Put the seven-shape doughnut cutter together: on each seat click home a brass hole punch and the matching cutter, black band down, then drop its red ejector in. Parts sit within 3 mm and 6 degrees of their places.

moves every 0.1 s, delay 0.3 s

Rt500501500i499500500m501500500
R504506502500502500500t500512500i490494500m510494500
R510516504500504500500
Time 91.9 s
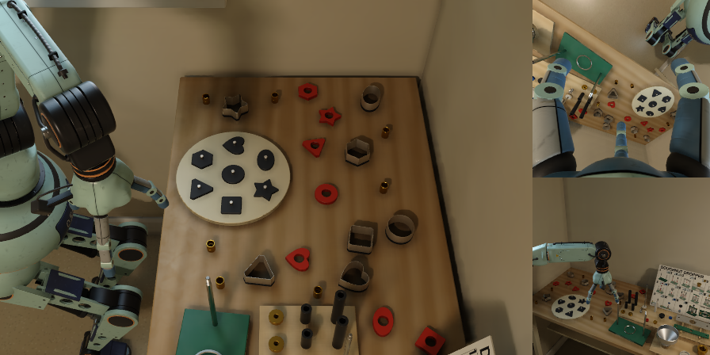C554 R440720382500600501497499600142t500418647i571541647m429541647e387664450

R516528507500508500500t500510499i491495499m509495499
R522536509500512500500t500507499i491495499m509495499
R525540510500514500500t500506500i490495500m510495500
R526543511500515499500t500505500i490494500m510494500
R525543511500516499500t500506500i489494500m511494500
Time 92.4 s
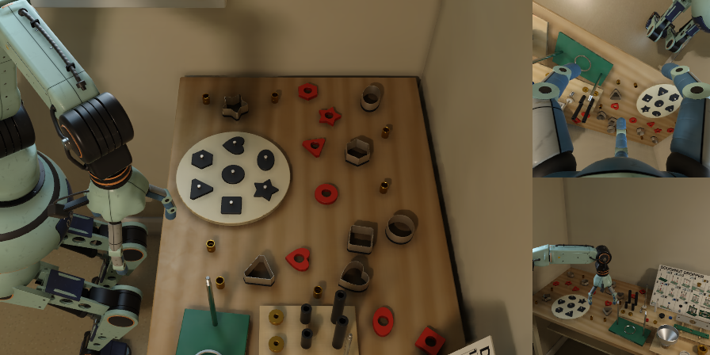C554 R446731385499600501509499600118t500433646i558533647m443533647e389665449

R525543511499517499500t500507500i490494500m510494500
R525544511499517499500t500508500i490494500m510494500
R525543511500516499500t500509500i490494500m510494500
R524543511500516499500t500509500i490494500m510494500
R524544510500515499500t500509500i490494500m510494500
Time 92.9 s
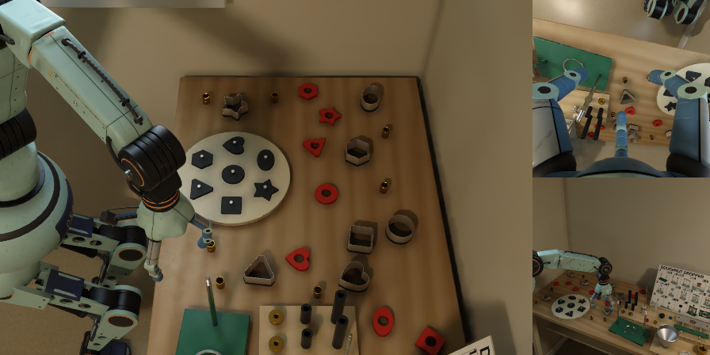C554 R460755391500600500539500592087t500443646i542524647m458524647e397669445

R522542509500512499500t500511500i490494500m510494500
R520540509500509499500t500512500i489494500m511494500
R515533507500505499500t500512500i491495500m509495500
R509525504t500512500i495497500m505497500
R505515502t500512500i497498500m503498500
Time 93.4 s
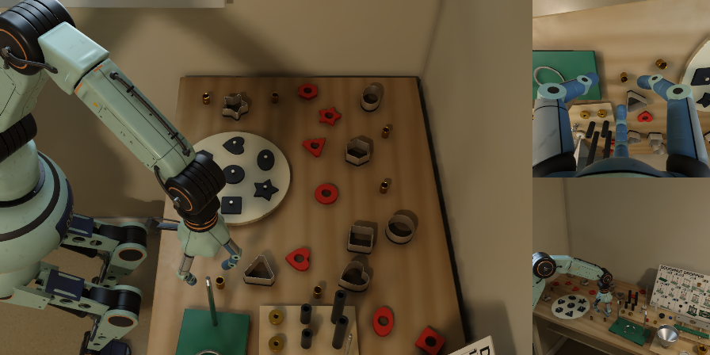C554 R473779397500600500561500579052t500459647i527515647m473515647e409676440

Rt500504499i493496498m507496498
R500501500t500513494i480489490m520489490
Rt500505498i494496497m506496497
Rt500497502i507504503m493504503
R500504499t500496504
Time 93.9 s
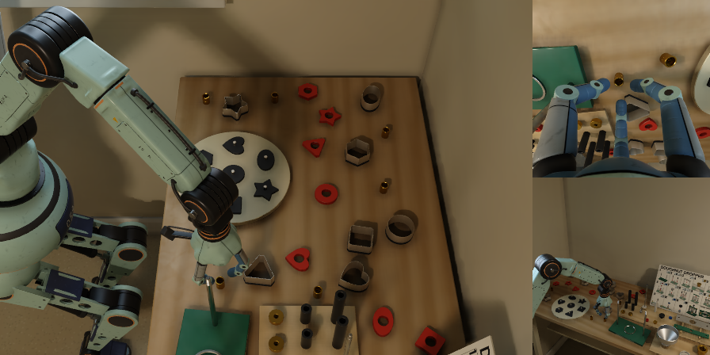C554 R476786398500600500562500578022t500475645i514508644m486508644e413679439

R500512498
R500518497
R500519498t500502500i499499500m501499500
R500515499t500513500i489494500m511494500
R500510500
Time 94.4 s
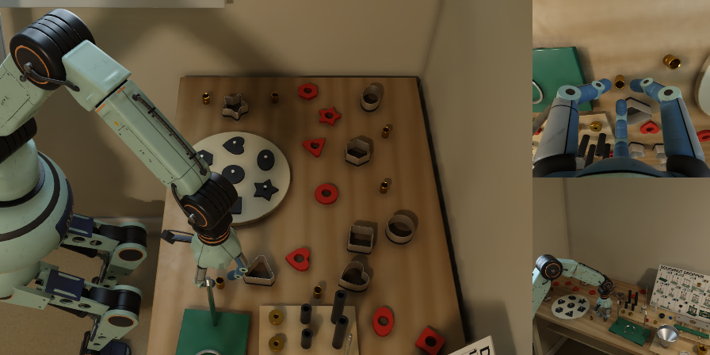C554 R476791397500600500562500578032t500475647i521512647m479512647e415681437

R499506500t500503498i496498498m504498498
R499503500t500505497i492495496m507496496
R500502500t500508496i489493494m511493494
Rt500509497m511494495
hold
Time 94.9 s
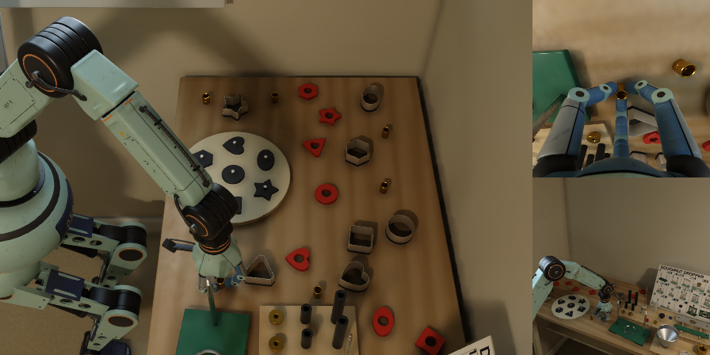C554 R476796397500600500562500578015t500485646i513508646m487508646e417683436

hold
R500490505
R501480513
R502478527
R504480539
R505483547
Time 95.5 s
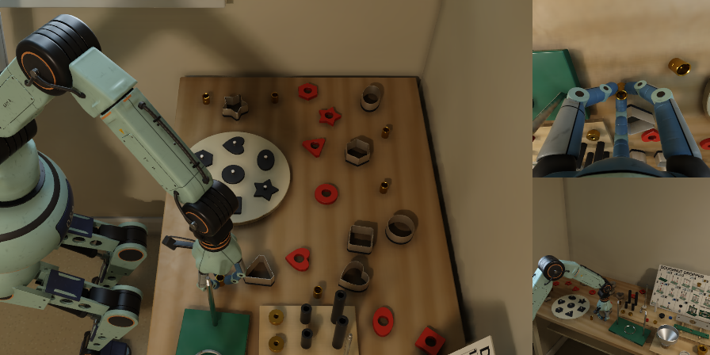C554 R476792400500600500562500578013t500486646i513507646m488507646e415680439

R504487549
R504490550
R504493550
R504496547
R504500542
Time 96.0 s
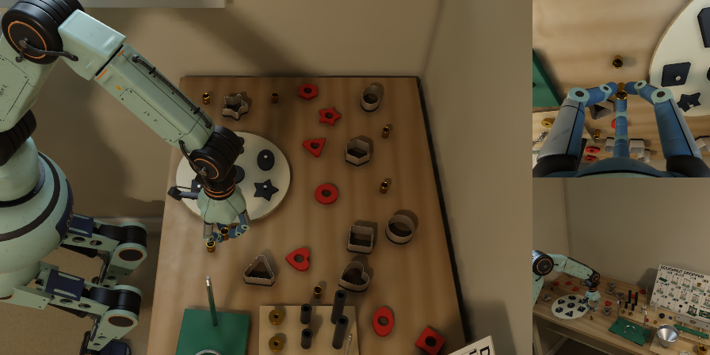C554 R478783424500600499562500578013t500486646i513507646m488507646e409674450

R503506530
R502509518
R501506509
hold
R500500500
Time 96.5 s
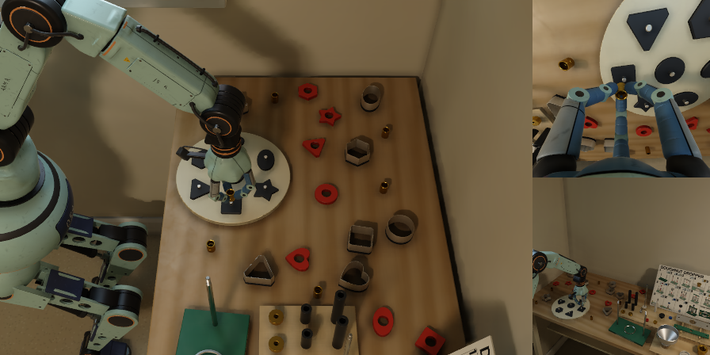C554 R479785444500600499562501578013t500486646i513507646m488507646e408673456

hold
Rt500510495i487492492m512492493
R500502499t500516491i479488486m519488487
R499504498t500519489i476486483m523486484
R499505497
R499505497
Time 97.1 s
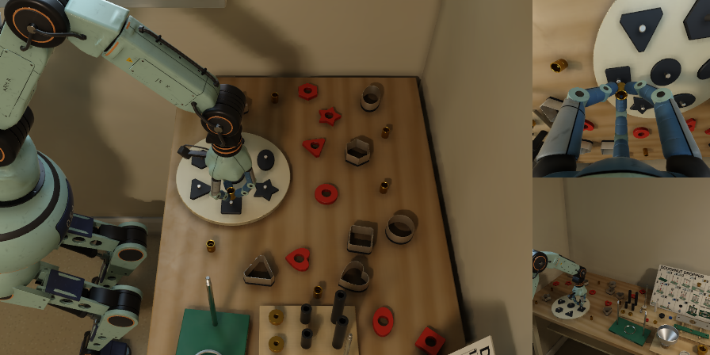C554 R479785444500600500562500578012t500486646i512507646m488507646e409673456

R499505498
R500505500
R500505500
R500505500
R500505500
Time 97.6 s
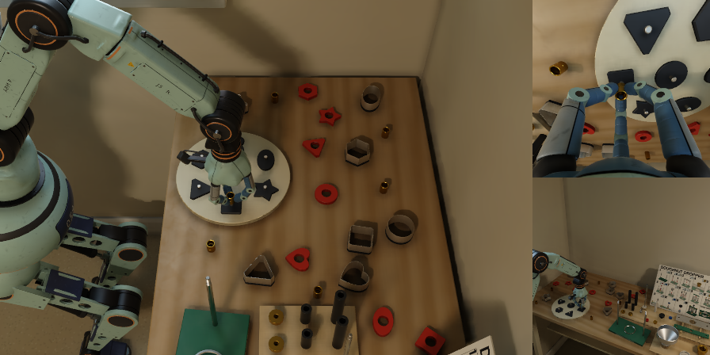C554 R479788443500600500562500578011t500486646i512507646m488506646e410674455

R500505500
R500505500
R500505500
R500505500
R500507500
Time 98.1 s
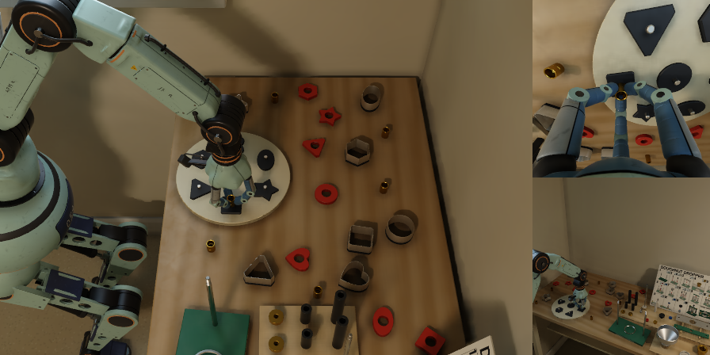C554 R479791443500600500562500578011t500486646i512507646m488506646e411675455

R500509500
R500510500
R501500500
R500500500
hold
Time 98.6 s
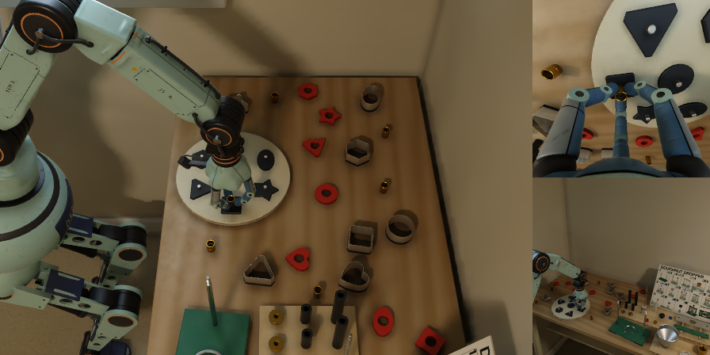C554 R479792443501600500562500578011t500487645i511507645m488506645e412675455

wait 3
R500501500t500517491i479488486m522488486
R500500500t500508497i490494495m510494495
R500499500t500499500i501500500m499500500
R500496499t500498500i502501500m498501500
R499486497t500496499i503502499m497502499
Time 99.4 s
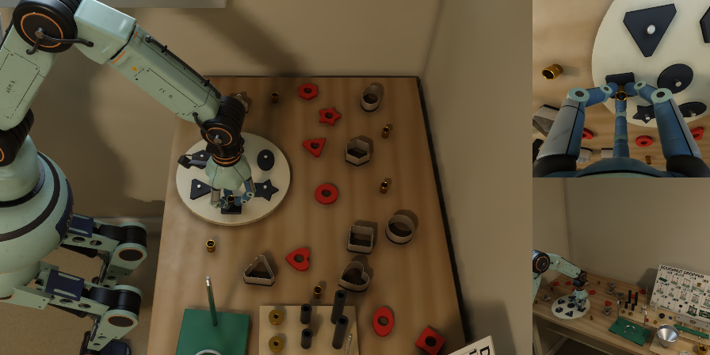C554 R479791443500600500562500578012t500486646i512507646m488507646e411675455

R497477492t500492500i507504500m494504500
R490480476i507504500m494504500
R485488461i505503501
R483498456
R484506459
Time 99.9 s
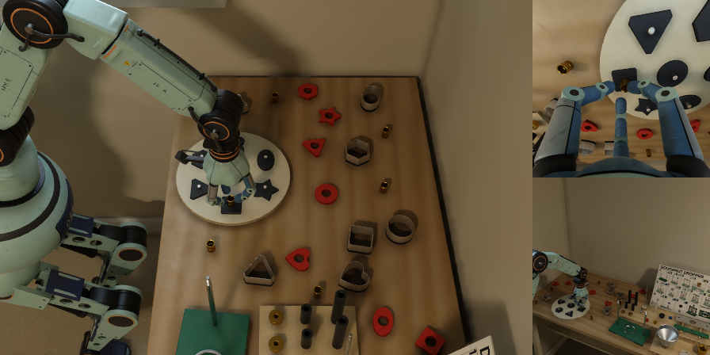C554 R477784438500600500562500578028t500478646i519511646m481510646e407672454

R489511470
R493513482
R496509492
hold
R500500500
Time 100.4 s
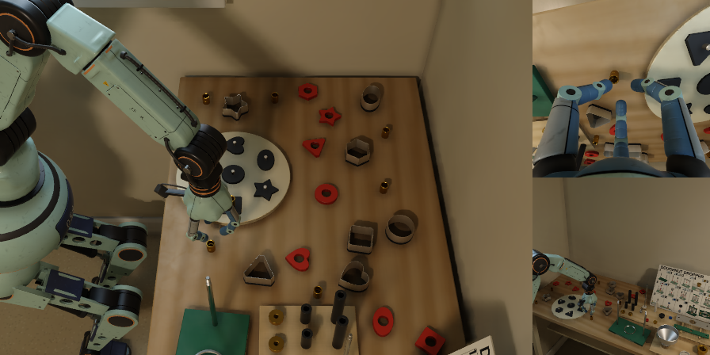C554 R470787420500600500562500578032t500477646i521512647m479512646e406673449

hold
R500501500500501500500
R499507499
R499512498
R500514498
R500514498t500505501i495497500m504498501
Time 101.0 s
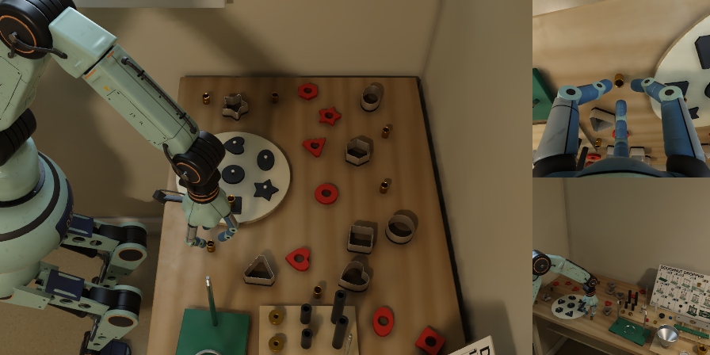C554 R470788419500600500563500578032t500477646i521512647m479512646e407673448

R499511499t500511501i490494500m509495501
R499507500t500511500i490494500m510495500
R500504500t500504498i495497498m505498498
Rt500506497i492495496m508495496
Rt500509495i488493493m512493493
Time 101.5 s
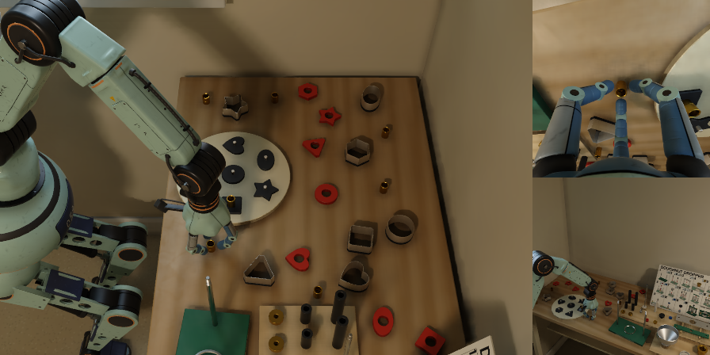C554 R469795418500600500563500578018t500484647i515509647m484509647e410675447

Rt500506497i492496496m508495496
hold
Rt500505498
R500499501
R499489505
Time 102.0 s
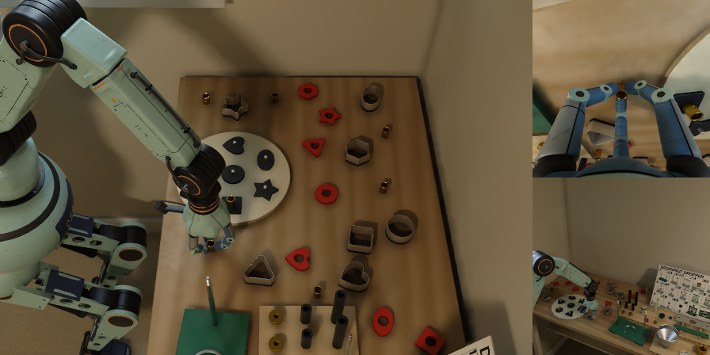C554 R469796418500600500563500578013t500486646i512507646m487507646e410675447

R497479511
R493477525
R491479539
R489483547
R489488549t500507497i492495496m509496496
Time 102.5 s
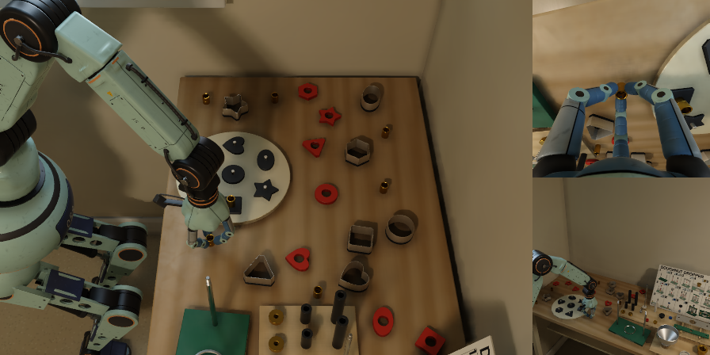C554 R468790422500600500563500578013t500486646i512507646m486507646e405672451

R490494546501499500500t500508496i491494495m510495495
R491499541i490493494m511495494
R493505531t500508496
R495510519m511494495
R498507509m510494495
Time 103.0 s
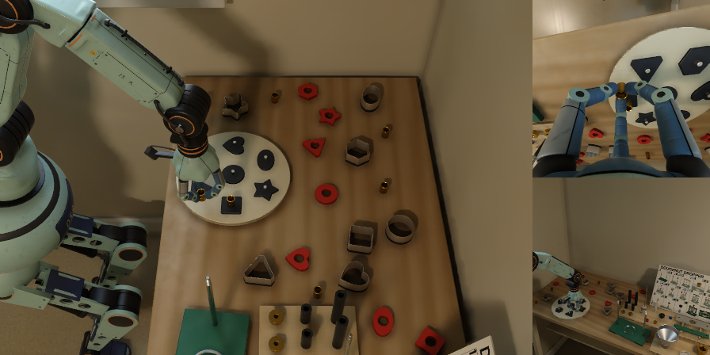C554 R462783447501600499562500578013t500486646i512507646m487507646e394666459

Rt500505498i493496496m507496497
hold
hold
R500502500t500509496i488493494m512493494
R500504500t500514493i483490490m517490490
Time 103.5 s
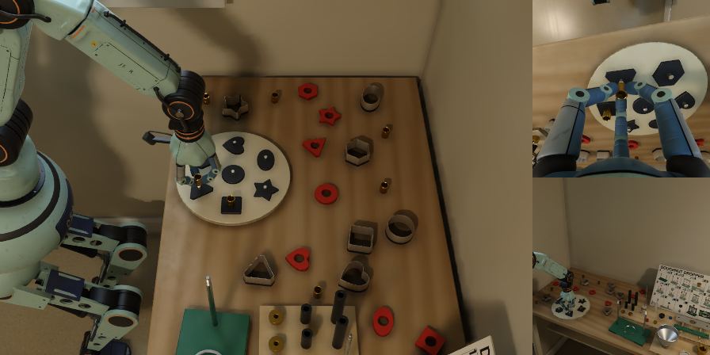C554 R460786454500600500562500578013t500486646i513507646m487507646e394666459

R500505500
R500505500
R500505500m517491489
R500505500
R500505500
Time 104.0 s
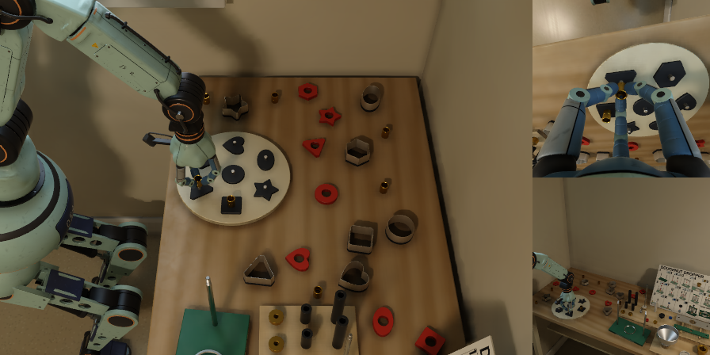C554 R460787454500600500562500578012t500487646i512507646m487507646e396667459

R500505500
R500505500
R500505500
R500506500
R500507500t500515492i481489488m519489489
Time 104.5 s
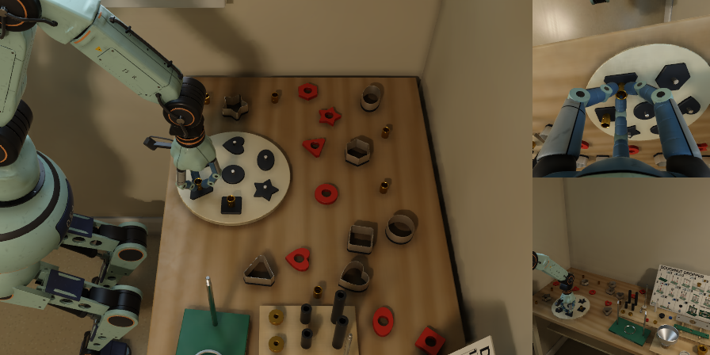C554 R460790454500600500562500578012t500487646i512507646m487507646e398668459

R500508500t500517491i479487486m521488487
R500510500t500519489i476486483m523487485
R500510500
R501500500m524487484
hold
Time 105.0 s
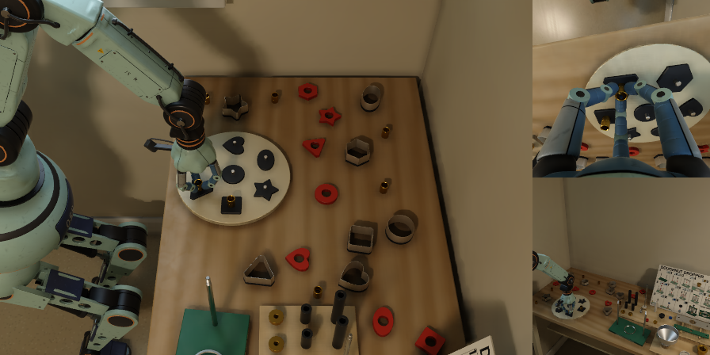C554 R460792454501600500562500578011t500487646i512506646m488506645e399668459

hold
R500501500
hold
hold
R500500500t500514493i482490489m517490490
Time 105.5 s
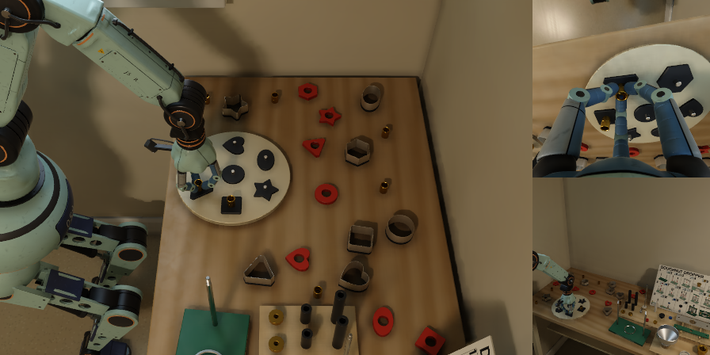C554 R460791454500600500562500578011t500487646i512506646m488507645e398668459

R500499500t500504498i495497497m505497497
R500499500t500499500i501500500m499501500
R500496501t500497500i503501500m498502500
R500487503t500495500i504502500m496502500
R500478508500499500500t500491500i507504500m493504500
R500479525501497500500t500491500
R500486541501495501500t500496500m497502500
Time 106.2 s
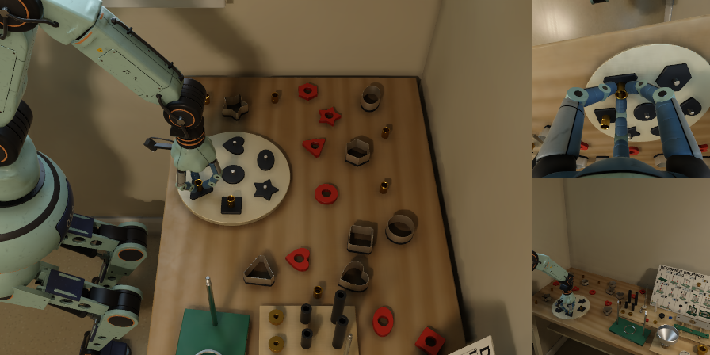C554 R460789454500600500562500578019t500483646i515508646m485509646e396667459

R500492549502493501500
R500496551503491500500
R500498552503491499500i500501500
R500500552503491500500
R500501552503491500500
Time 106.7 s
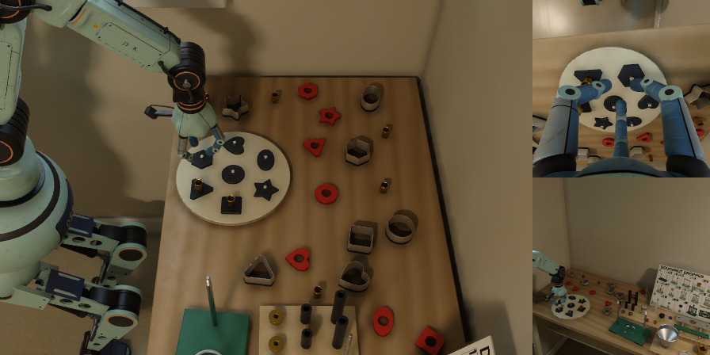C554 R460781476500600502553498585032t500476646i521511646m480512646e392666463

R501502553503491500500
R500504553503491500500
R500505552503491499500
R500507548503492499500
R500509543503494500500
